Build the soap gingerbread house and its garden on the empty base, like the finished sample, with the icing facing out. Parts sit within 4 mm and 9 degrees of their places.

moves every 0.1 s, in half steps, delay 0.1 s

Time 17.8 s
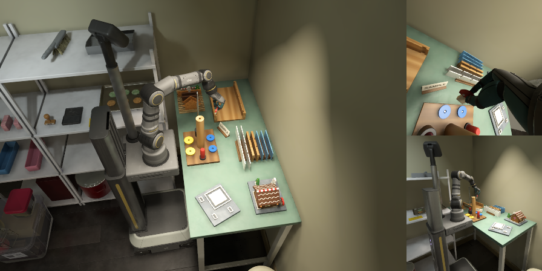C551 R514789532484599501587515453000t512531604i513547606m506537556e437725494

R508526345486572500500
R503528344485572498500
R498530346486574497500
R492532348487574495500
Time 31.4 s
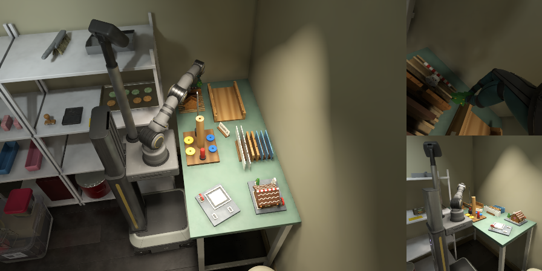C551 R491812629508600500503500600000t512531605i514547606m506537555e460754529

R584432391496570507500
R585444385494572505500
R582456383494572505500
R578464378493572504500
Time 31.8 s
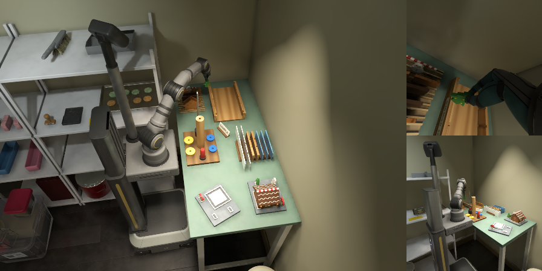C551 R503802614504600496537502593000t512531605i514547606m506537555e457744521

R575472375493572504500
R571478374494572503500
R568482371493572501500
R563486368491572503500
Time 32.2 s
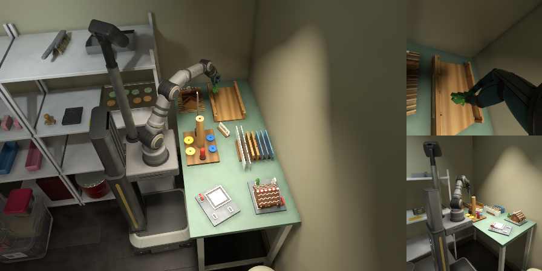C551 R516796590498600491575507566000t512531605i514547606m506537555e451735513

R560490365491572503500
R556494363491572503500
R551496362490572501500
R549498362490572501500
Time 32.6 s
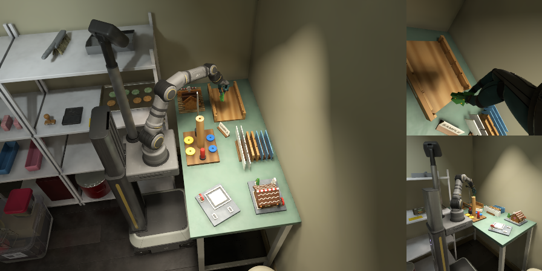C551 R526795568493599489595510529000t512531605i514547606m506537555e449732508

R544502360492572500500
R542504357490572498500
R538506356490572498500
R532506355490572498500
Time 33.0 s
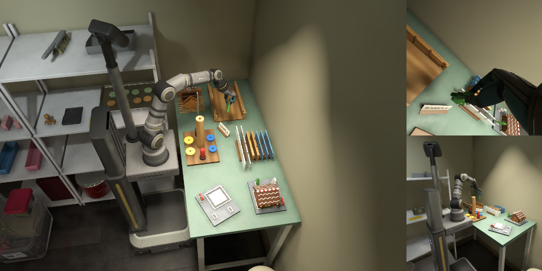C551 R532795547488599489599511492000t512531605i514547606m506537555e449732506

R529508355490572498500t502509497
R525510354492572500500e515506502
R522514354492572500500
R518514355490572498500
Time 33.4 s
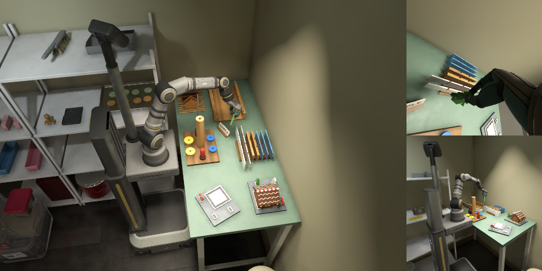C551 R537797520483598490585509447000t513531605i514547606m506537555e452732505

R514514353492572497500
R511516353492572497500
R508518353492572497500
R504520354492572497500
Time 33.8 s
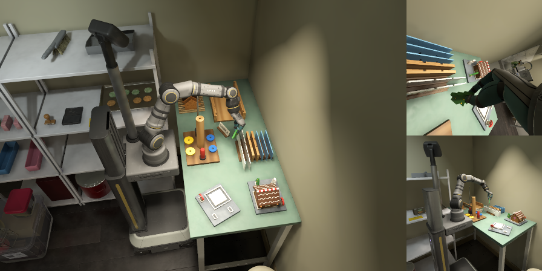C551 R540799496481598493556505417000t513531605i514547606m506537555e457735505

R499522356493572496500
R495522357493570496500
R492526360493570496500
R489526360493572496500
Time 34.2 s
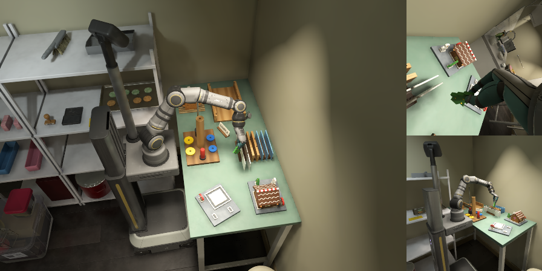C551 R539802475481598496522501402000t513531605i514547606m506537555e463738504

R486528362495572494500
R482530364495572494500
R479534366496572493500
R475536368497572494500
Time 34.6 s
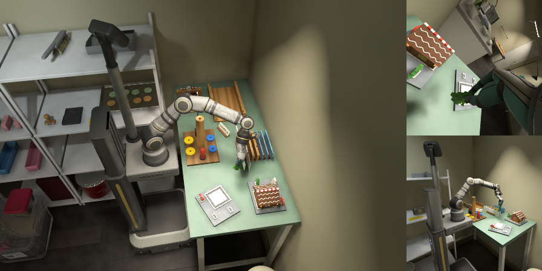C551 R537807452483599501480497402000t513531605i514547606m506537555e474745498

R472540370497570494500
R469542373497570494500t503508498
R470546380497568494500
R468548390499564493500
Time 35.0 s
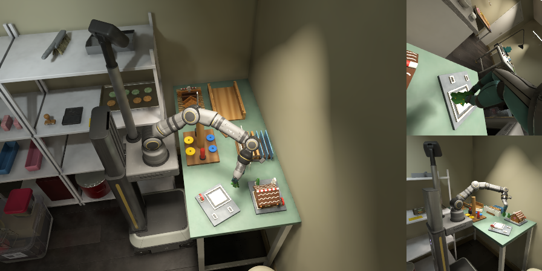C551 R533814430488599505442497419000t513531605i514547606m506537555e483754487

R473552407500554494500
R477552426500542494500
R485550449500528497500
R491542473
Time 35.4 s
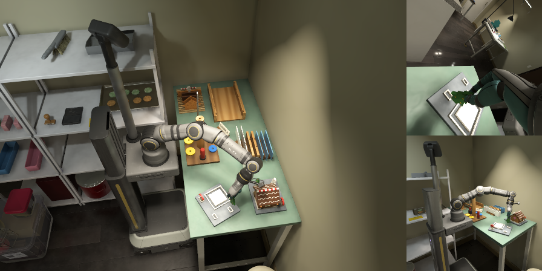C551 R528822414493599508418499442000t514531605i514547606m506537555e488765472

R496530490500508500500
R500516497
Rt500508497
hold
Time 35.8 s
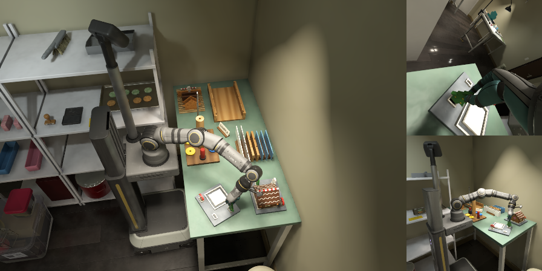C551 R527828410494599509414500449000t515531605i514547606m506537555e488770468

hold
hold
hold
hold
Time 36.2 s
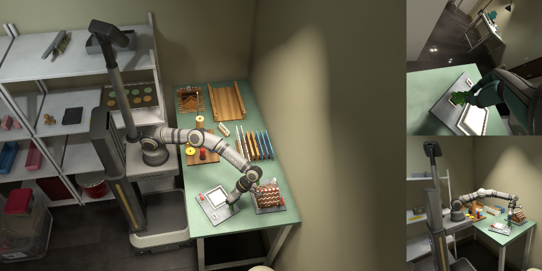C551 R527828410494599509414500449000t514531605i514547606m506537555e488770468

R499500501
hold
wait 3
R500500503500498506500
R501504504500496508500
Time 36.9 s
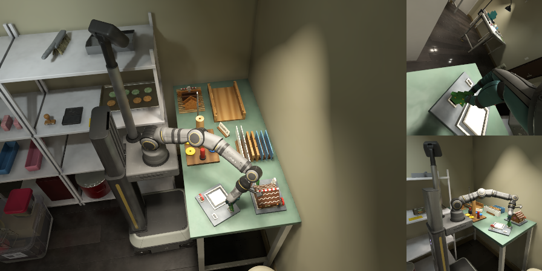C551 R527828410494599509414500449000t514531605i514547606m506537555e488770468

R501506504
R500510503
R500510500
R500512500
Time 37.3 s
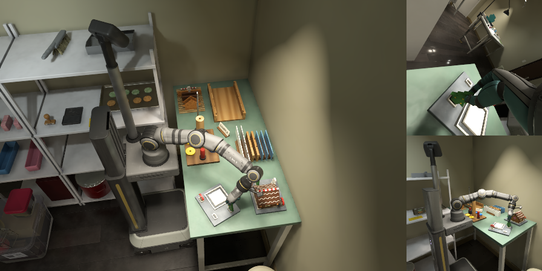C551 R527830411490599508415496447000t514531605i514547606m506537555e489772468

R500512500
R500510500
hold
hold
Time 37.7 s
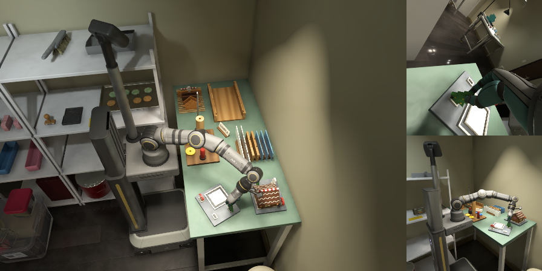C551 R527832411491599508415496447000t514531605i514547606m506537555e489773468

R500500500
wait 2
Rt500504499i500495498
R500498500t501500500i500499500
R500496500t500499500i500501500
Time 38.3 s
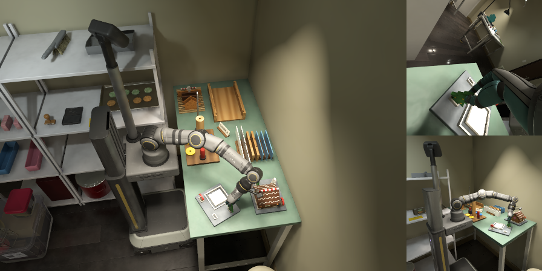C551 R527832411491599508415496447000t514531605i514547606m506537555e489773468

Rt500498500i500502500
R500496500t500498500
R500494500t500498500i500504500
R500484500t500493499i499513498m500500503
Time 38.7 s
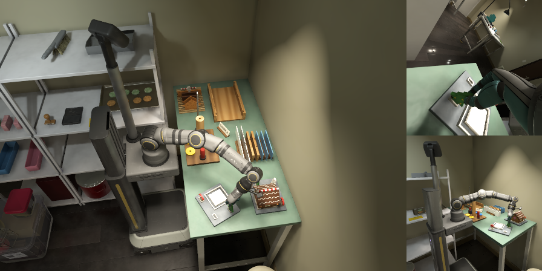C551 R527831411491599508415496447002t514528605i514547606m506537555e489773468

R500472500t499491499i498518498m500500505
R500450503500498500500t499495499i499509498m500500505
R501430507500494500500t499503500i499498500m500500502
R503406524500484503500m500500503
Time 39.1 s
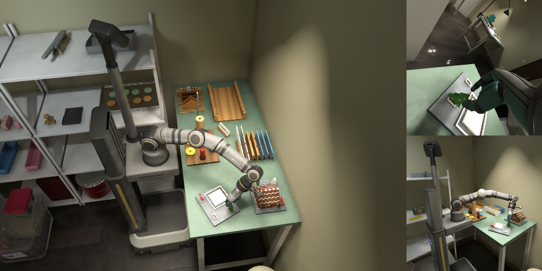C551 R527826411491599508415496447015t513520604i513560605m506537559e488769468

R506392544500472503500
R510388573500456503500t500502500
R514394597501442501500
R516412614503432503500
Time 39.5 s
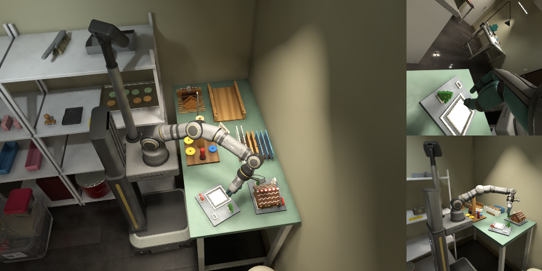C551 R528811417489599507423496436007t513525605i513554606m506537562e486760475

R514430624504426504500
R513446628503426506500
R511456632504424504500
R511464635504426504500
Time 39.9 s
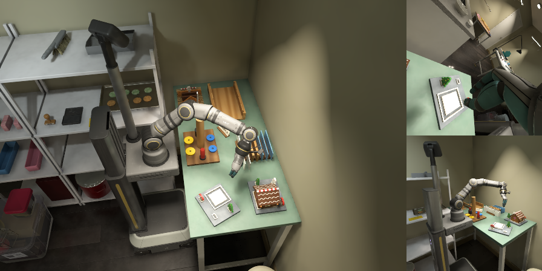C551 R531797439485599502460496408007t513525605i513553606m506537562e472742494

R508470638506426503500
R505476640506426503500
R499480643506426503500
R496484646506426503500
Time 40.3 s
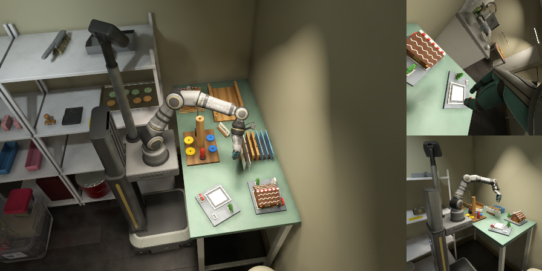C551 R532792459483599498498498400007t513525605i513553606m506537562e461735499

R493486648507426502500
R491490648507426502500
R486492650507426502500
R482496651507426502500
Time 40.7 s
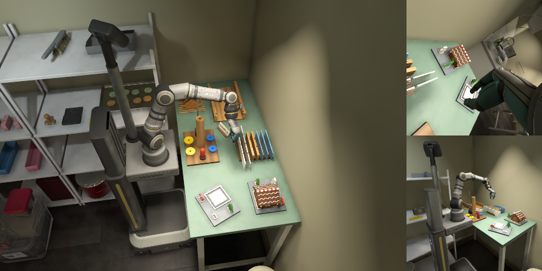C551 R531790484484598494540501408007t513525605i513553606m506537562e449729499

R479498654508426500500
R476500653510426502500
R471502653508426500500
R466504652508426500500
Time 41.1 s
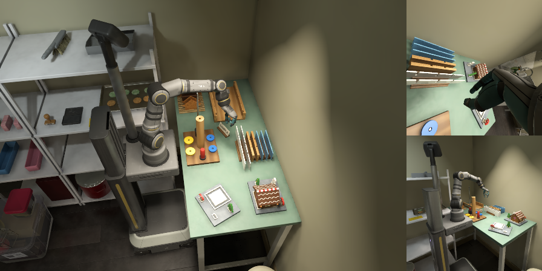C551 R528789513487599491578505438007t513525605i513553606m506537562e442727498

R462506653508426500500
R461508651508426500500
R457510650508426500500
R452510648507426499500
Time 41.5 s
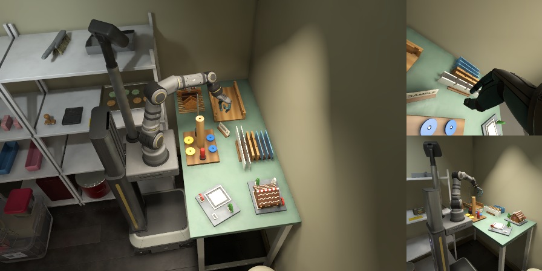C551 R522790539491599490597507477007t513525605i513553606m506537562e440727499

R450512645509426497500
R447514645509426497500
R444518642507426499500
R440520638507426499500
